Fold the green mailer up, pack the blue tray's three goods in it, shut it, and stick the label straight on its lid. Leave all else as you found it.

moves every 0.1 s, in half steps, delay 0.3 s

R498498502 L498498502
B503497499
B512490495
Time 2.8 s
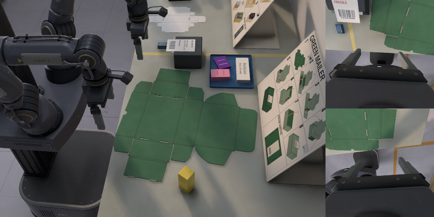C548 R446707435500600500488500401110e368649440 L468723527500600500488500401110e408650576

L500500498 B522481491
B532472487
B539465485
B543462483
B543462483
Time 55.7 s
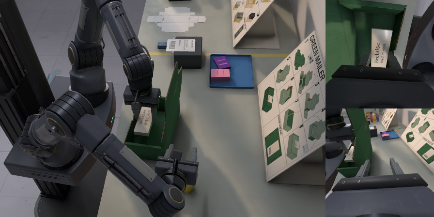C548 R502724412519534592598500479059e435666398 L471743456500600500402500521049e441649521

L500516504
L498506502500500500510
L500500502500500500506
hold
hold
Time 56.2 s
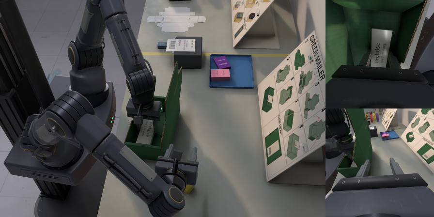C548 R502724412519534592598500479059e435666398 L472756456500600500402500521049e445652515

hold
hold
hold
hold
L498500502
hold
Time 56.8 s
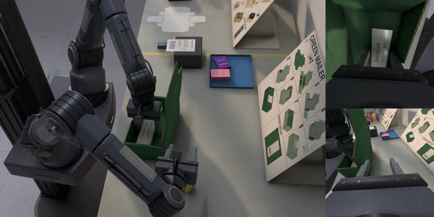C548 R502724412519534592598500479059e435666398 L472756456500600500402500521055e445652515

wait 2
L498454502
L498412504500500500533
L499400512
L501412528
L502440571
L505470611
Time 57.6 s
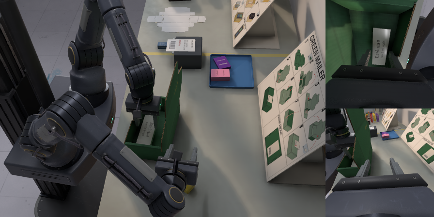C548 R502724412519534592598500479059e435666398 L472747456500600500402500521055e442650519

L511482632
L515484631
L527484630498498500500
L540486621496496502500
L555486617496496502500
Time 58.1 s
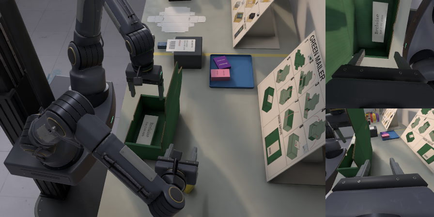C548 R502724413519534592598500479059e435666398 L473733477500600499402500521088e433647540

L565488602496496500500
L579490584494494499500
L593492563492492501500
L608496541492492501500
L618498526490490501500e586512455
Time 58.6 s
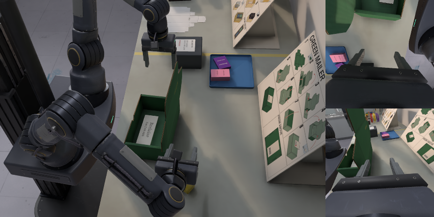C548 R502724413519534592598500479059e435666398 L486729510500600495402500518088e424648555

L623498514490490501500
L626502508490490499500
L614520507490492499500
L594542505492494499500
L568570502494494499500
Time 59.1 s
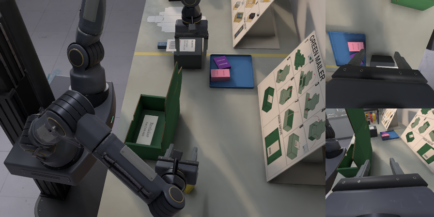C548 R502724413519534592598500479059e435666398 L516727521498599486400500510088e443651546

L544584501494496499500
L520558500
L504520498
L496500498500498498500
L498498498
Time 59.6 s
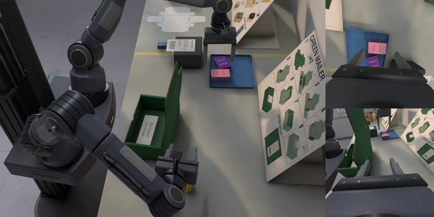C548 R502724413519534592598500479059e435665398 L540742522498598479400499504088e465663541

hold
L498502500
L496524500500502500500
L498546500
L498550500
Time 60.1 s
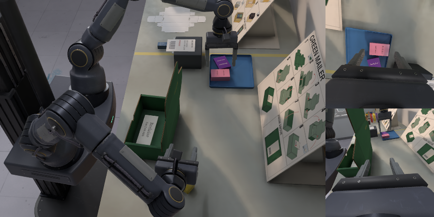C548 R502724413519534592598500479059e435665398 L541744522499598479400500503088e466664541

L498542500
L498526502
L498510502
hold
hold
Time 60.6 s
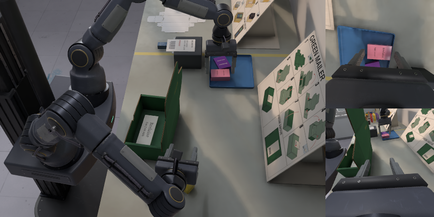C548 R502724413519534592598500479059e435665398 L540754522499598479400500504088e469667541

L498498500500500500496
hold
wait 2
L500498500500500500496
hold
L498498502500500500496
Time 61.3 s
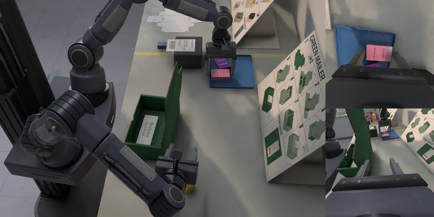C548 R502724413519534592598500479059e435665398 L540756522499598479400500504084e469667541

hold
L498498502500500498496
L498500500
L498500500500500500496
hold
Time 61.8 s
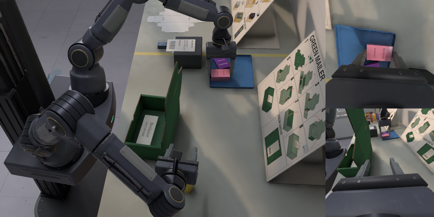C548 R502724413519534592598500479059e435665398 L540756522499598479400500504076e469667541

hold
hold
L498498500500500500496
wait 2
L496460502
L492418501500496500500
L478390499500486500500e454462497
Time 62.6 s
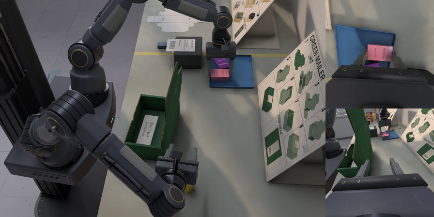C548 R502724413519534592598500479059e435666398 L540756522499598479400500504070e469667541

L458388497500476500500e436452499
L432414496500462500500
L408444496500446502500
L390474493500436502500
L378490490500430500500
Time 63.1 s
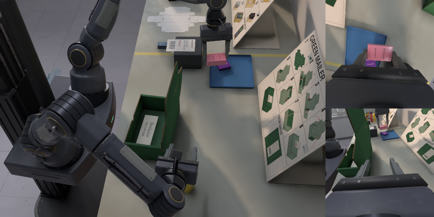C548 R502724413519534592598500479059e435665398 L534732521503598479401501490070e459659541

L375498486500428500500
L381502480500430502500
L391504463500434504500
L402506444500442502500
L415508420500450502500
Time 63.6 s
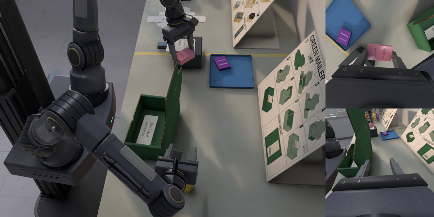C548 R502724413519534592598500479059e435666398 L502728519515598485426501432070e426648553

L427510401498458502500
L444512389500462502500
L457512380500464502500
L477510381498480500500
L492510380498492500500
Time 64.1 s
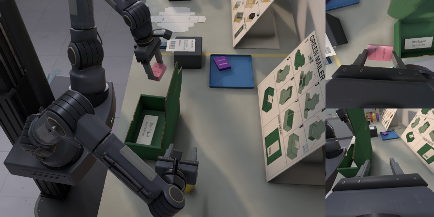C548 R502724413519534592598500479059e435666398 L479730498520598493466500406070e417649560

L503508384
L510506380
L511506385
L512512391
L519536422
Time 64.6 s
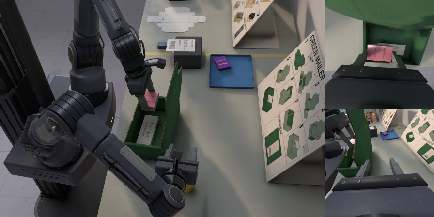C548 R502724413519534592598500479059e435666398 L475733465520598496479501402070e431646536

L525562455
L531580479
L529582493
L518560500
L506534503
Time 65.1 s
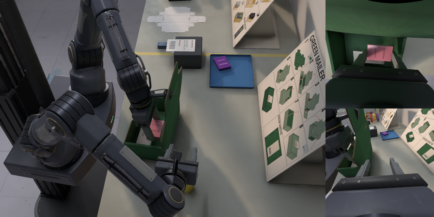C548 R502724412519534592598500479059e435666398 L480744443520598496479500402070e440651512

L500512502
L500506502500500500510
L500502502500500500507
hold
hold
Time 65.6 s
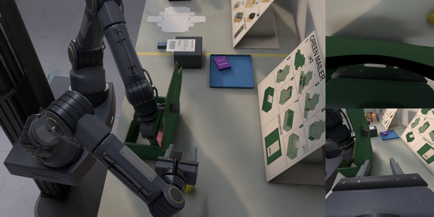C548 R502724412519534592598500479059e435666398 L483756443520598496479500402070e445655505

hold
hold
L498498502
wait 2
L487454505
L475410509500500500503
L469400521
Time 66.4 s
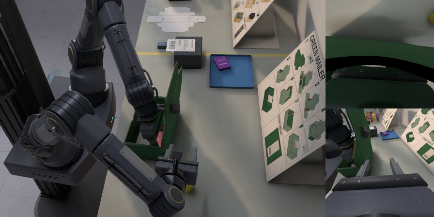C548 R502724412519534592598500479059e435666398 L483756443520598496479500402077e445655505

L473418539
L479446580
L482476621
L484486637500500500500
L486488637
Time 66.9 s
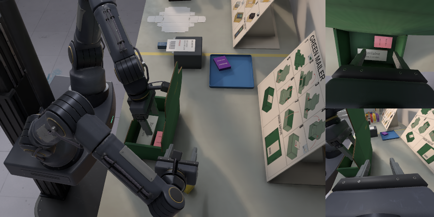C548 R502724412519534592598500479059e435666398 L477735449521598495479500402080e438649517

L496488636500498500500
L510486638500494500500
L531486632502490500500
L552486629502488500500
L569486617502486500500
